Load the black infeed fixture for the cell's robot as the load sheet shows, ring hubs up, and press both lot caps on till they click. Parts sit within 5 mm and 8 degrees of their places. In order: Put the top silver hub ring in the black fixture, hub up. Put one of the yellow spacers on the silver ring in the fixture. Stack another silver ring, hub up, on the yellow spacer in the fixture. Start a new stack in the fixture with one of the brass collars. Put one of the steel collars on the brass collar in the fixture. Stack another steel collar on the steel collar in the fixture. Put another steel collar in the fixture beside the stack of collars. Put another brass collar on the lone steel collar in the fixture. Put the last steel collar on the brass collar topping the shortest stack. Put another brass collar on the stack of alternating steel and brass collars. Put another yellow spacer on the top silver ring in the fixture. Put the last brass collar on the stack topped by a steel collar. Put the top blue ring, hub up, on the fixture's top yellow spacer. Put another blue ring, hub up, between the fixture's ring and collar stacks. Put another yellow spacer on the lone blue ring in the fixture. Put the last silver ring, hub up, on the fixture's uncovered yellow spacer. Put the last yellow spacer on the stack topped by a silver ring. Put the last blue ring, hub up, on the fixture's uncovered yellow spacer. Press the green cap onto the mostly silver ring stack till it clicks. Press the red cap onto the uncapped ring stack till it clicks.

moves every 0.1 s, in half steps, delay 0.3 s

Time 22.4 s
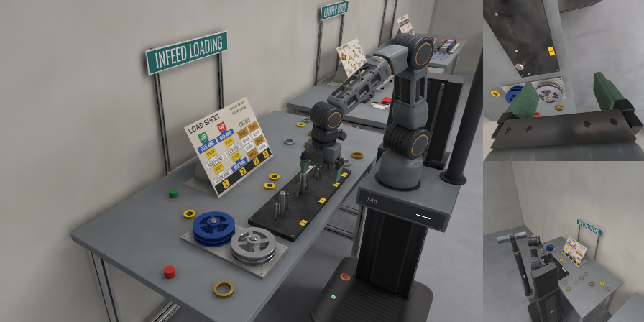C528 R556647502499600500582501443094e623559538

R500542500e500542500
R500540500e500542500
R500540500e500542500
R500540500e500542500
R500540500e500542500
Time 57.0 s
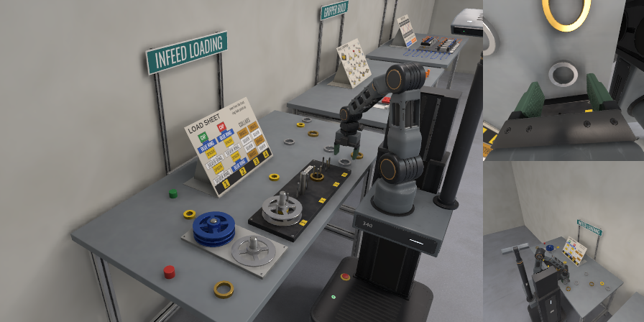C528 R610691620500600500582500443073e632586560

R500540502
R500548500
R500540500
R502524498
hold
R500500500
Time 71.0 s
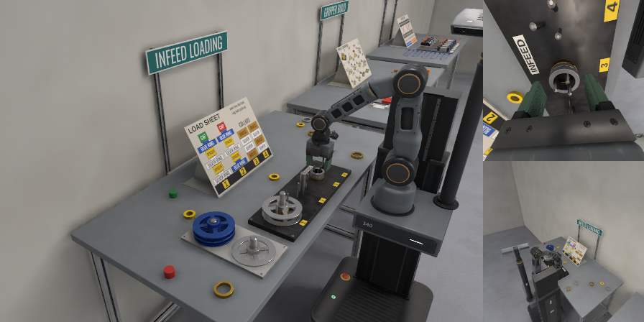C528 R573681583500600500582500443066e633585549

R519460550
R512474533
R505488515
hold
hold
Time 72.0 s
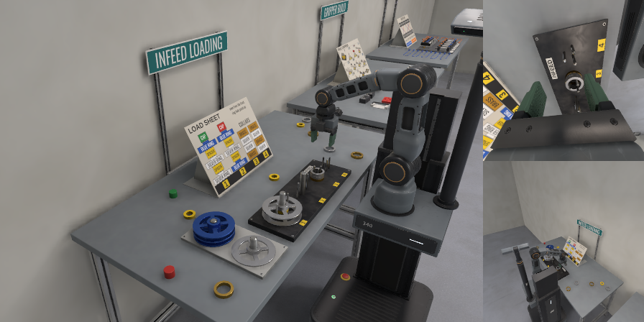C528 R579664600500600500582500443066e637585547

B447500501
B452500501
B463500501
B478500500
hold
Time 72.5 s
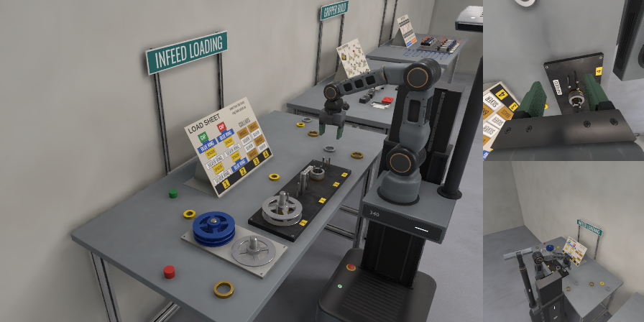C528 R592664619500600500582500443066e648585563

hold
hold
hold
R503518519
R507538540
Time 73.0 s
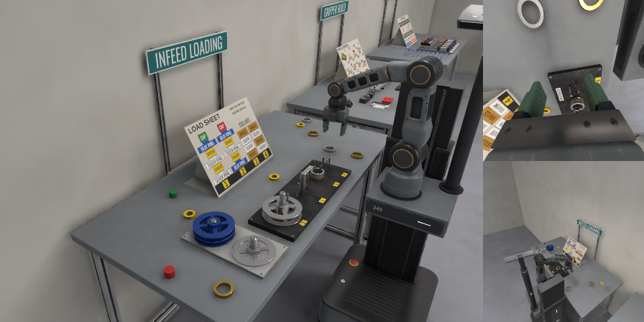C528 R596664625500600500582500443066e654585572

R511558563
R511566573500500500507
R512572579
R512570577
R510560567
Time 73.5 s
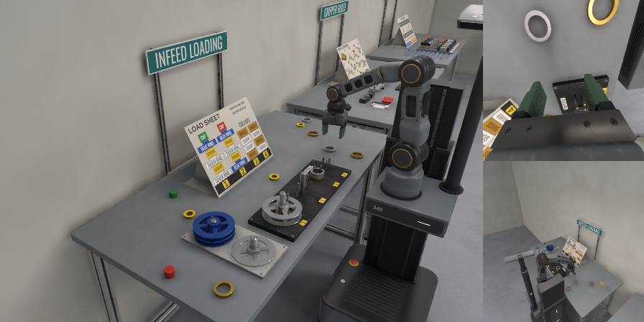C528 R598673634500600500582500443066e649585577

R508548554
R505534540
R504522523
R502510513
hold
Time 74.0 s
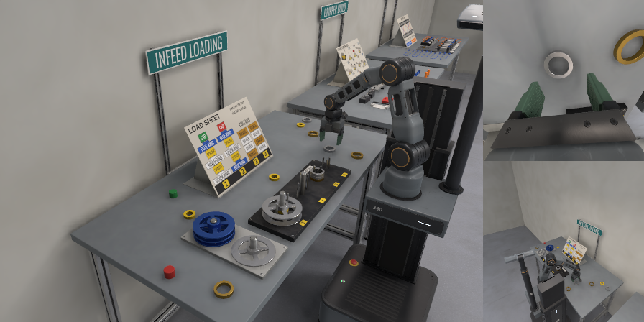C528 R600689651500600499582499443073e639590594

R500500500
hold
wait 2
R502520502
R503538505
R503546505
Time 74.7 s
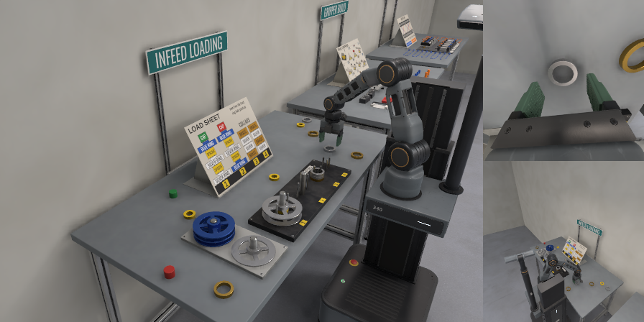C528 R600690653500600500582500443073e638591597

R502542500
R502526498
R500510500
hold
R500498500500500500469
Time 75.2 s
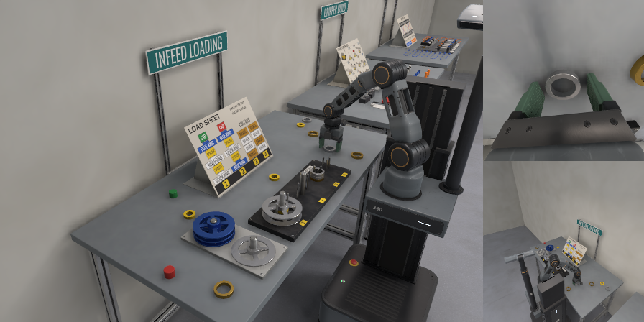C528 R601700654500600500582500443073e635594601

hold
hold
hold
hold
hold
hold
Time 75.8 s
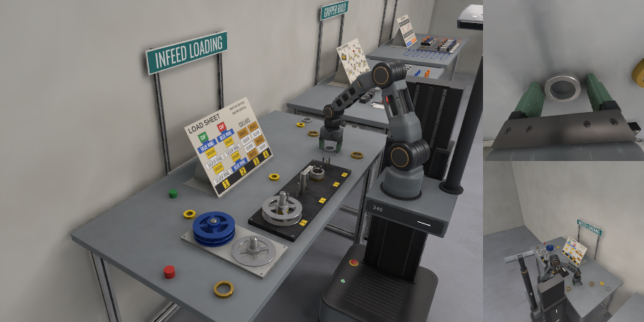C528 R601700654500600500582500443069e635594602

hold
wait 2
R497472495
R495446485
R486434455
R476442422
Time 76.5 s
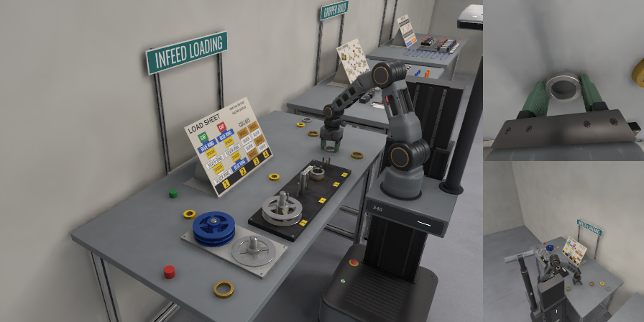C528 R601700654500600500582500443055e635594602

R469448403
R468452397
R469460393
R467468390
R467476390
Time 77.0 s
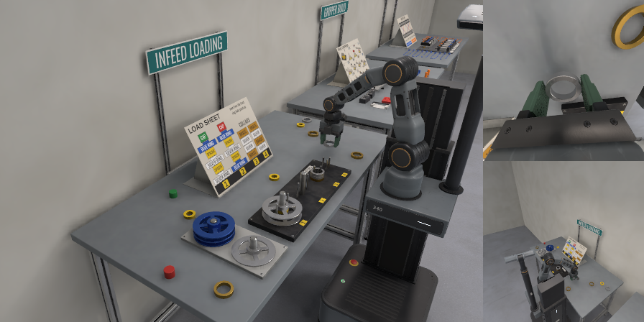C528 R596686640500600501582500443055e641588588

R467482394
R472490407
R477494425
R484498446
R488500463
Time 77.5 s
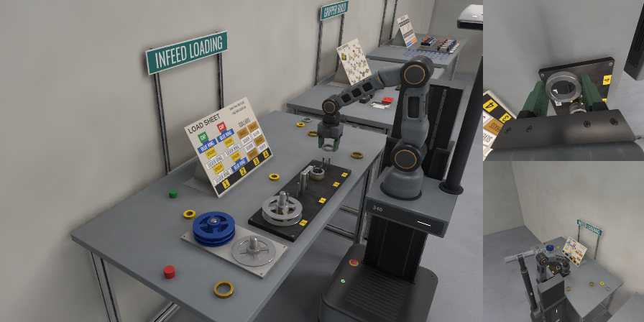C528 R588678612500600501582500443055e649585574

R495500483
R499498494500500500500
R500500500
hold
hold
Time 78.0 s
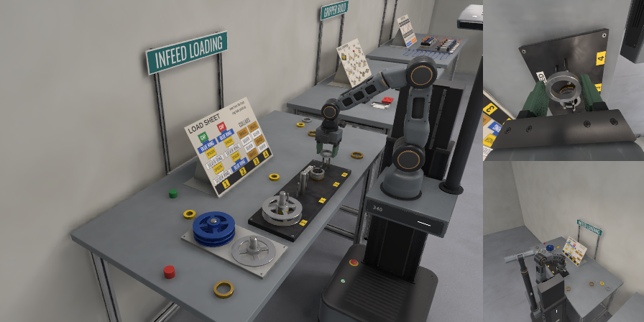C528 R584677600500600500582500443055e651585572

hold
R500510502
R502524502
R502532502
R502534500
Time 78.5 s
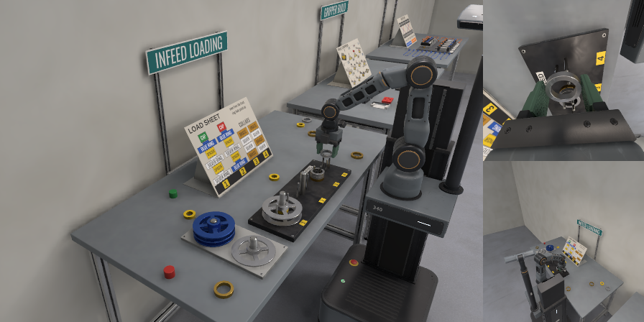C528 R584678600500600500582500443055e651585572

R500542500
R500552500
R500554500
R502546500
R502526500
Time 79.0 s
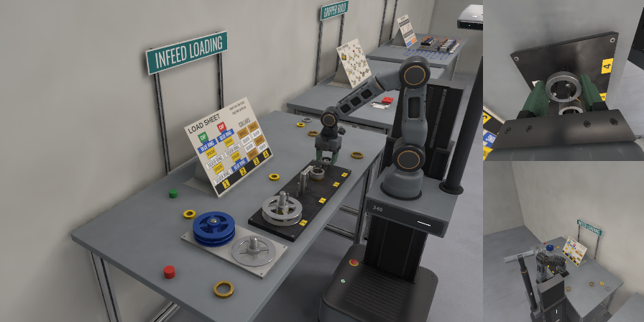C528 R584687600500600500582500443055e646585574

R500508500
hold
hold
R500500500500500500511
hold
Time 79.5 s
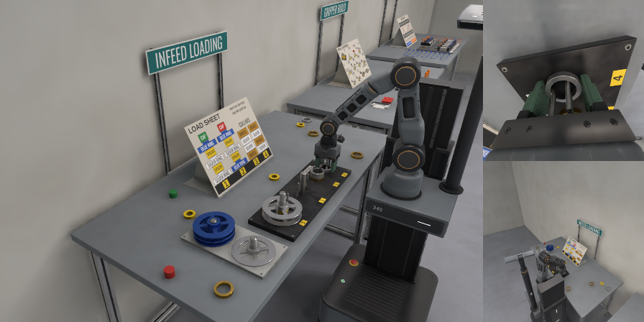C528 R584695600500600500582500443055e640587577

hold
hold
hold
hold
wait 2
R502472502
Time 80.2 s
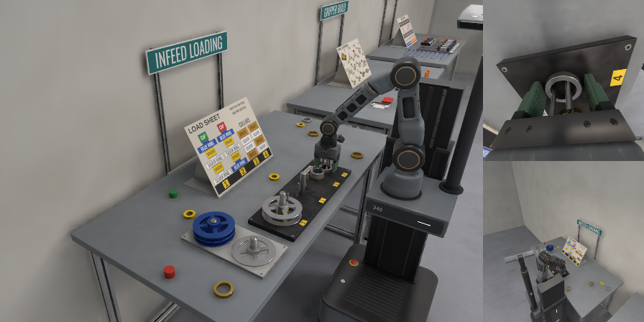C528 R584695600500600500582500443066e640587577

R506448511500500500507
R527452542
R550478572
R567496590
R575504589
R584508585
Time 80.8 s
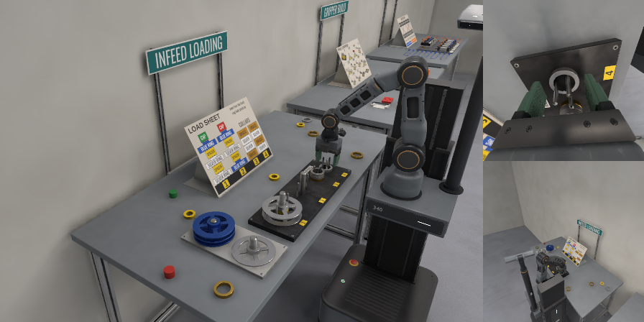C528 R587688603500600500582500443070e646585575

R589510578
R596510566
R595510556
R587510545
R573508534
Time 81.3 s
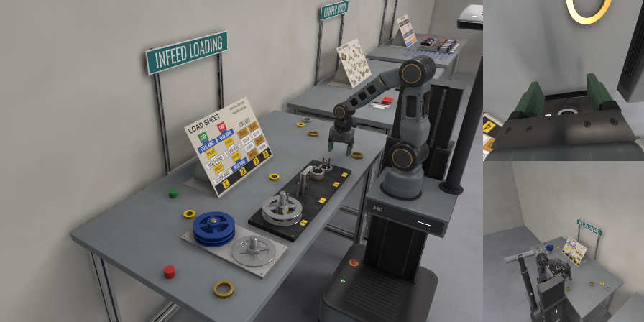C528 R606688625499600500582500443073e650585577

R553506522
R534504512
R517502505
R506500503500500500500
hold
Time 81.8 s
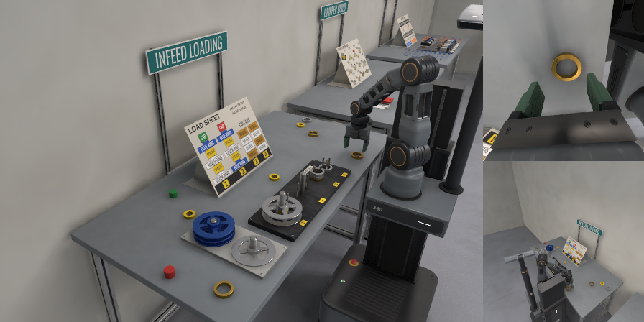C528 R627690636500600500582500443073e652585578

hold
hold
R502520500
R502540500
R502548502
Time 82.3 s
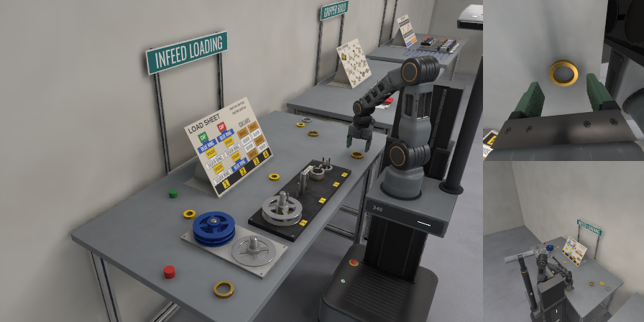C528 R629690637500600500582500443073e652585578

R502542502
R502526500
hold
R500500500
R500500500500500500469
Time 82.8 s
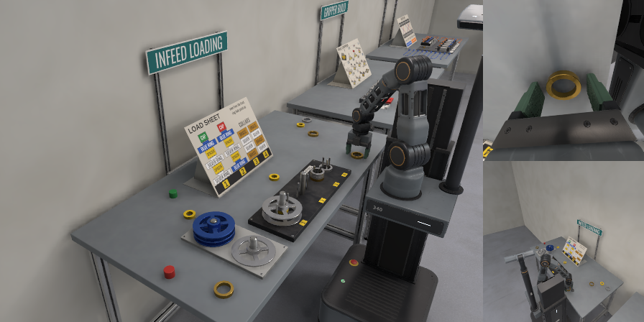C528 R629700637500600500582500443073e649586585

hold
hold
hold
hold
hold
hold
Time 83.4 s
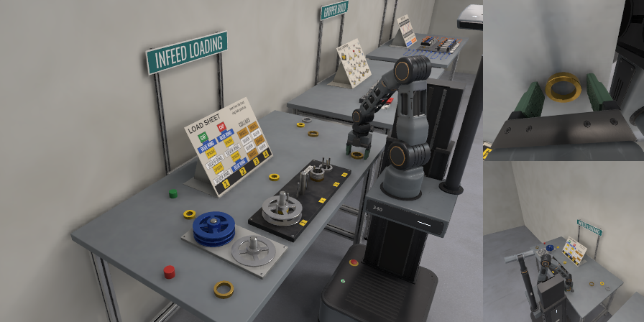C528 R629700637500600500582500443072e649587586

hold
hold
hold
R494472497
R486444489
R461434468
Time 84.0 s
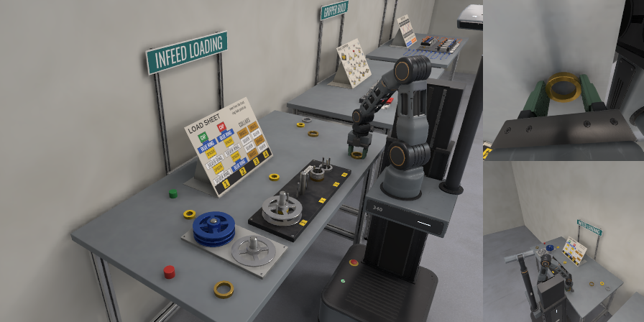C528 R629700637500600500582500443053e649587586

R436442448
R421450435
R415454429
R412462427
R410468424498500500500
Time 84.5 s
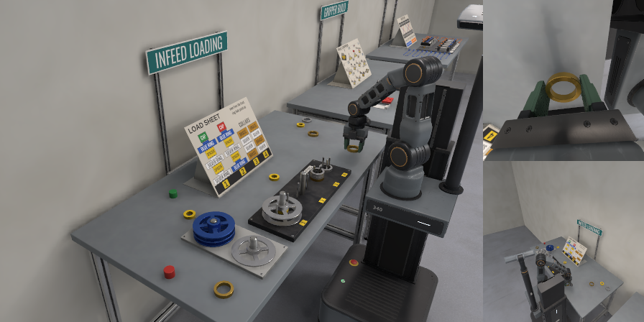C528 R620687629500600501582500443053e653585575

R410476424
R411484429
R422492437
R436496448
R456498461
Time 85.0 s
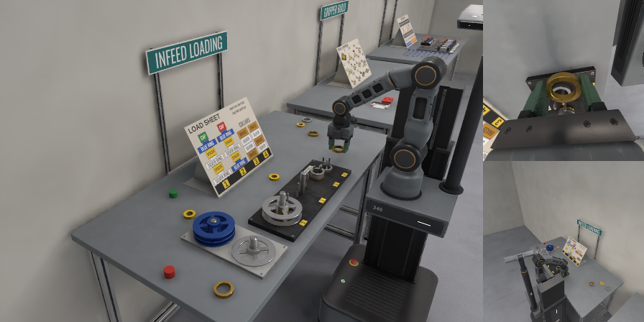C528 R597679611501600500582500443053e656585570

R470500474
R484500487
hold
R500500500
hold
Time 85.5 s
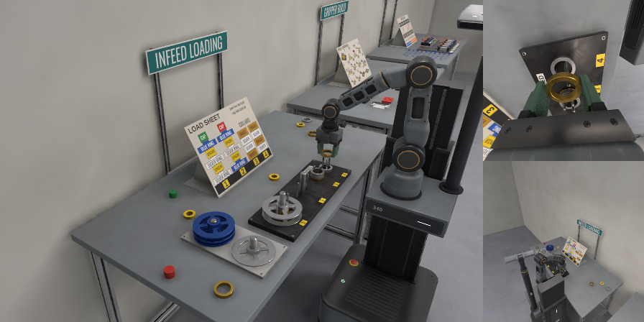C528 R584678600500600500582500443053e651585572

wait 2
R502510500
R504520503
R504526503
R502526500
R502534500
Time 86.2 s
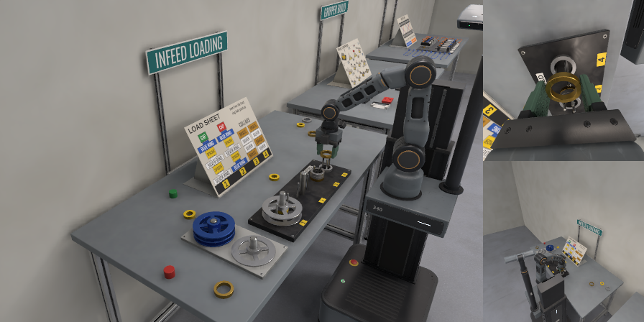C528 R585679600500600500582500443053e650585573

R502542500
R500544500
R500538500
R500520500
R500506500
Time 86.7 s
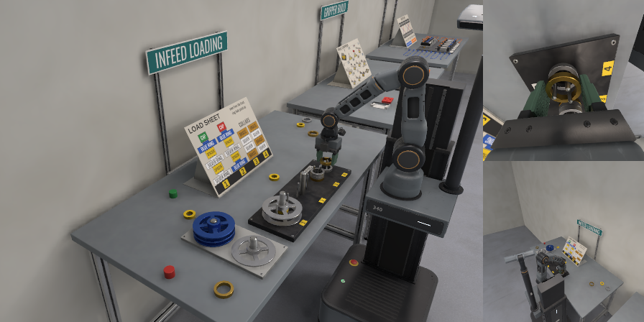C528 R585688600500600499582500443053e646585575

hold
hold
R500500500500500500513
hold
hold
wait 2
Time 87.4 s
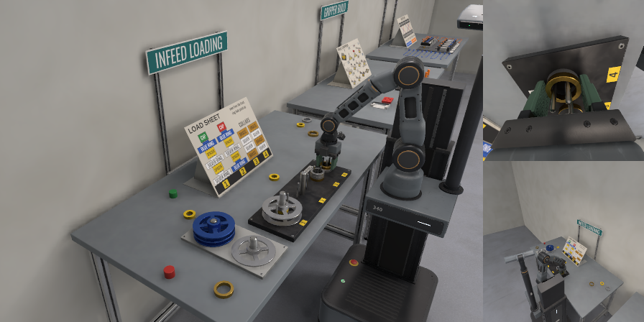C528 R585692600500600500582500443053e642586576

hold
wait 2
R501470504502500498500
R505444517502498498507
R516448556507494495500
R527474598512490492500
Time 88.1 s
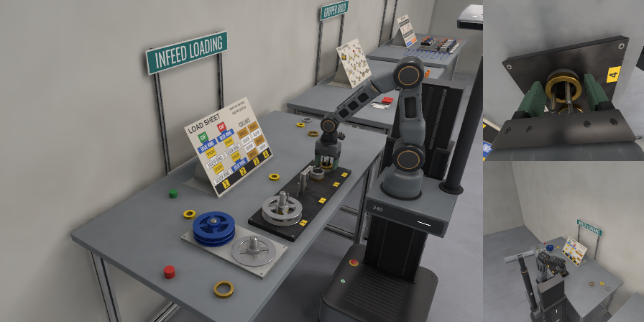C528 R585692600500600500582500443066e642586576

R530492622516488489500
R534498626518486489500
R533502630518486489500
R529502631518486489500
R522504632520486489500
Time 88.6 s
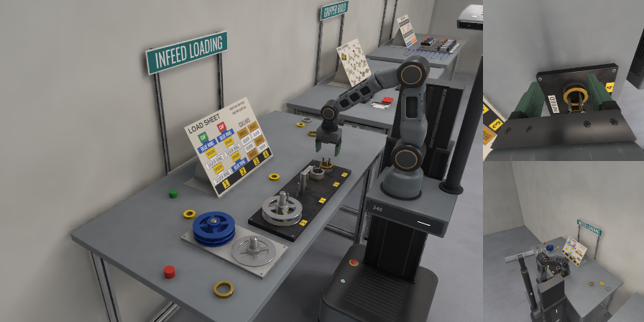C528 R589683618504600508585500448073e646586577

R516504633522486490500
R508506634522486492500
R502506633520486491500
R498506632520486493500
R494508631521486494500
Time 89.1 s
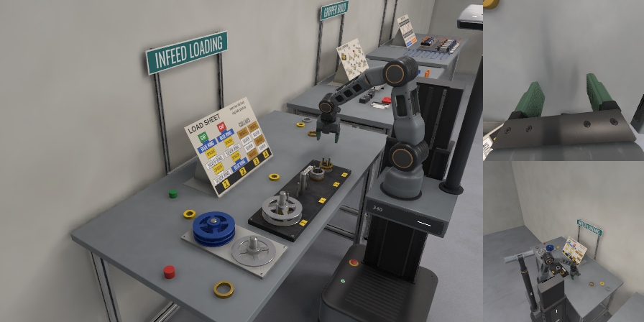C528 R596683651511596525591500459073e638589588

R490508632521486494500
R487508634521486494500
R486508634521488496500
R486508632521486496500
R484508629521486496500
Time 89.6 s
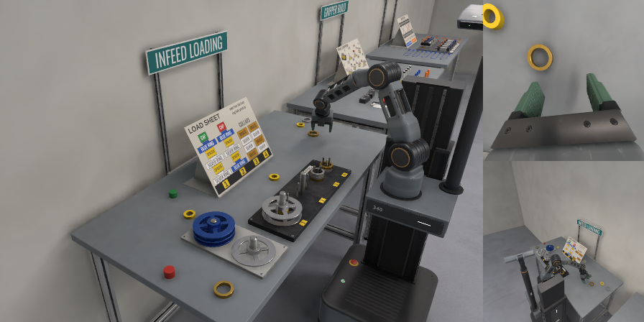C528 R595684685513590542595500470073e630597605

R484508631523486496500
R484510629523486496500
R487510626521486498500
R488508612518488499500
R489506594516490499500
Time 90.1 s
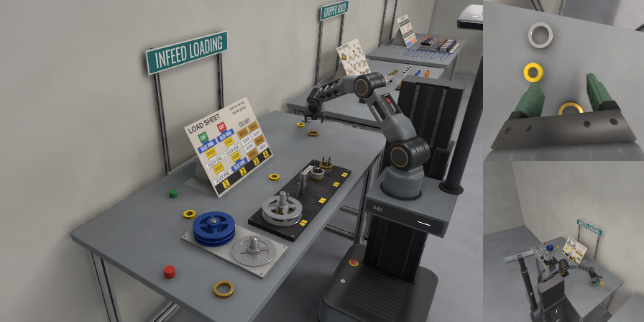C528 R591686719511580559598500481073e625614623

R490504565513492498500
R494504544508494499500
R498502522
R499502508
hold
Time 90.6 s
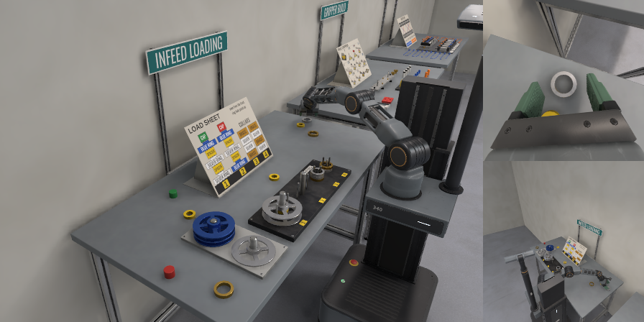C528 R588687745507571570600499490073e622636636

hold
hold
hold
R500518502
R499536504
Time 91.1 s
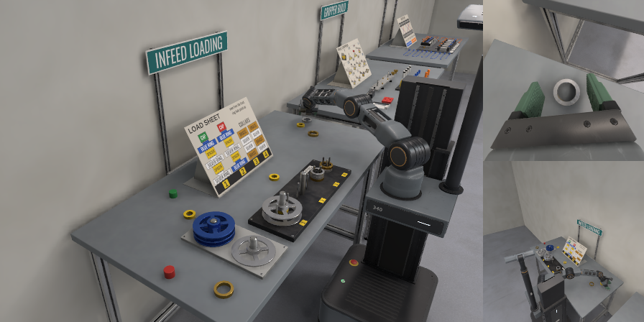C528 R588687748506570571600500492073e622640638

R499546504
R500538502
R500524500
hold
hold
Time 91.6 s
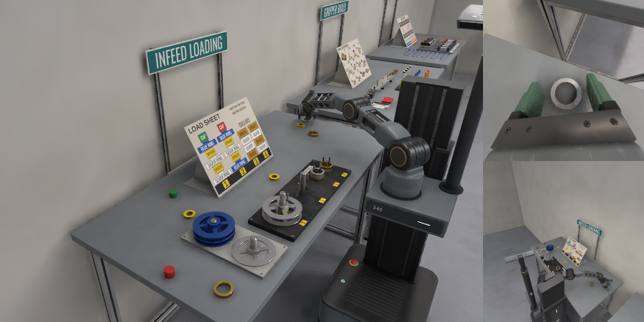C528 R588694749506570571600500492073e622643639

R500500500500500500469
hold
hold
hold
hold
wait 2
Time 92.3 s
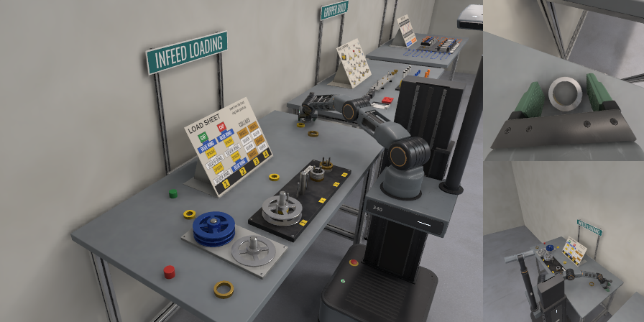C528 R588696749506570572600500492069e621645639

hold
hold
hold
R499472492
R500448478
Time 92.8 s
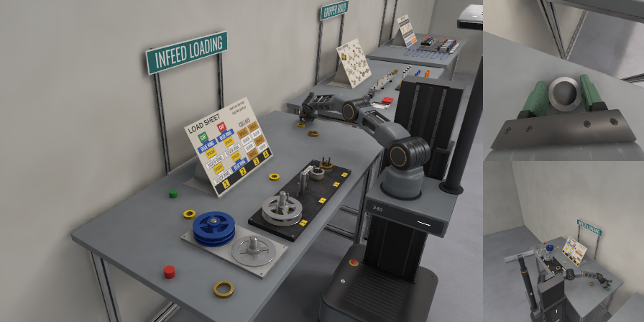C528 R588696749506570572600500492054e621645639

R498446447
R497470416500498500500
R497482396500496500500
R497484384500496500500
R499486376498496500500
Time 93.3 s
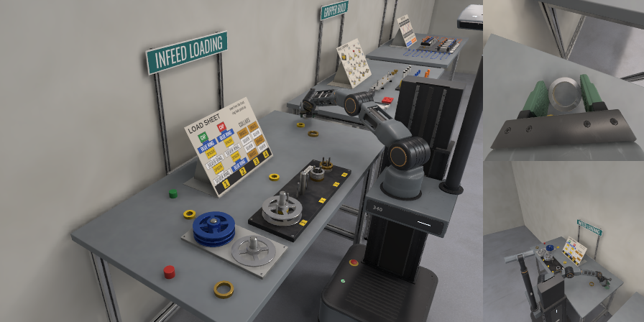C528 R588689744506569572600500492054e622634635

R495488371498496500500
R497488371498496500500
R497488373500496500500
R497486371500496498500
R495486371498496498500
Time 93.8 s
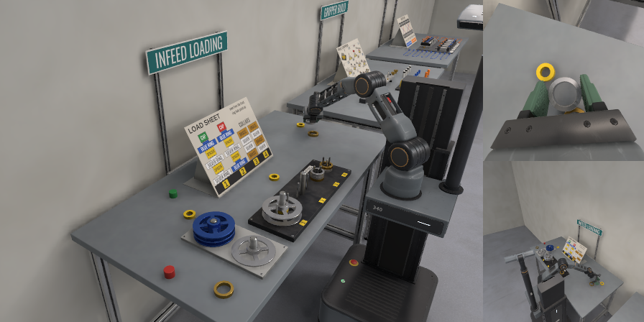C528 R587685714503569572600500496054e625608617

R495488373
R497488375500496500500
R497488373500496500500
R497486373500496500500
R495488373498496500500
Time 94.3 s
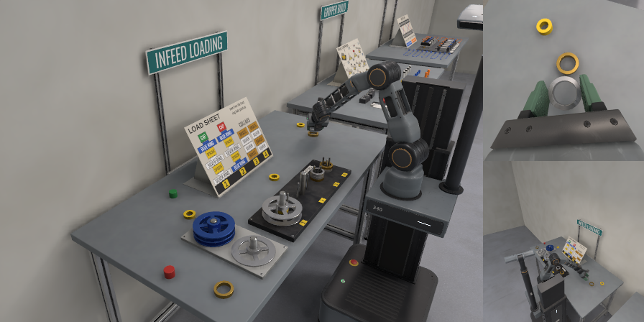C528 R586682680500569572600500500053e630594597

R495488373498496500500
R495488373500496500500
R495486375500496498500
R495486373500496498500
R495488375498496500500
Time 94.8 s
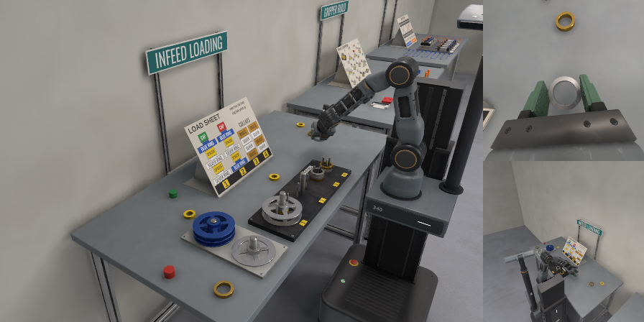C528 R585679647497569572600500504053e640587580

R495490385
R496490400498498500500
R496492422500498498500
R498496447
R498498469
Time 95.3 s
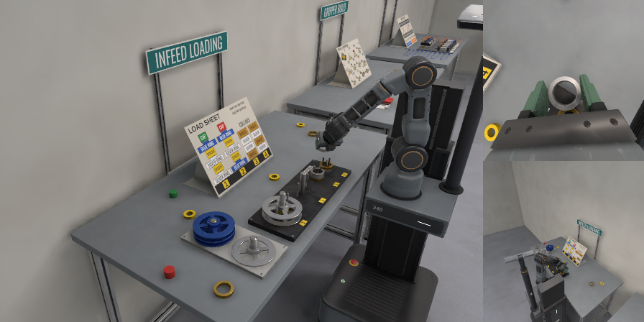C528 R584676615494569572600500508053e649585571

hold
hold
hold
hold
hold
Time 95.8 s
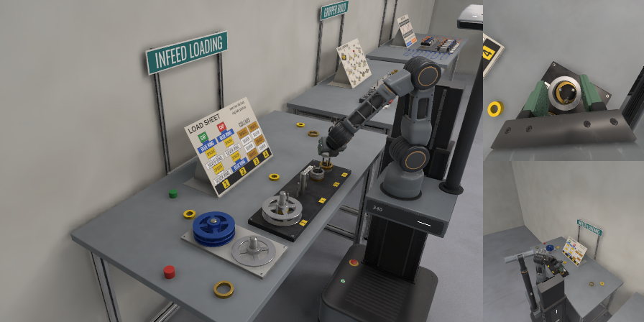C528 R584675603494569572600500509053e650585570

R500510498
R500522498
R500532498500498500500
R500534498
R500538500
R500540500
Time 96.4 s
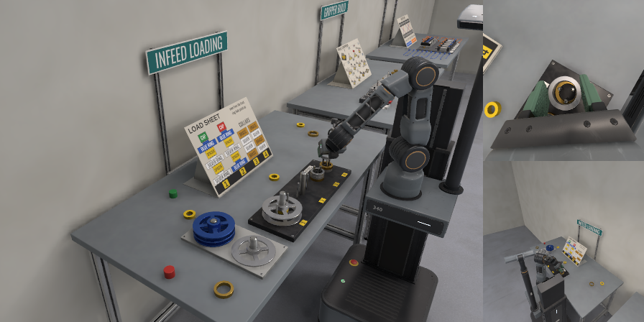C528 R584678603494569572600499509053e648585570

R500528500
hold
hold
R500500500500500500513
hold
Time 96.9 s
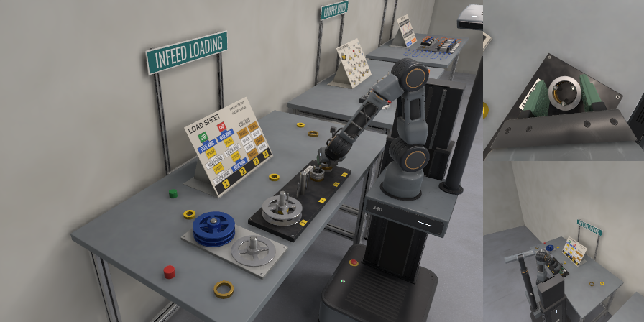C528 R584686602493569572600500509053e640586570

hold
hold
hold
hold
hold
hold
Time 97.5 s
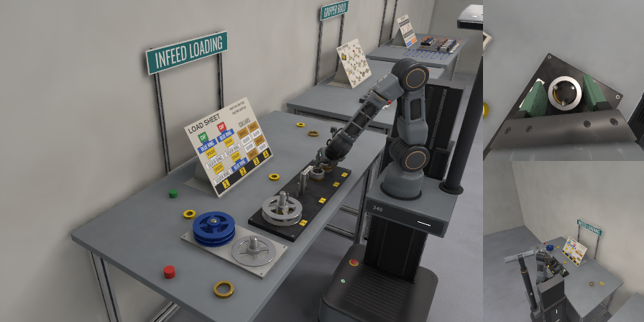C528 R584686602493569572600500509066e640586570

R501472504498500500500
R501448514496502499507
R503456551488504500500
R502486590478504498500
R503506614474506499500
R506514619472506499500
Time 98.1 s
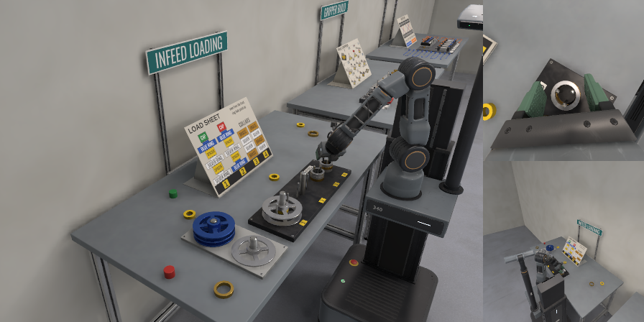C528 R584680605494571570600500509066e646585570

R506516619472506499500
R505516619474506499500
R505516619473506501500
R506518619471506501500
R505518617471506501500
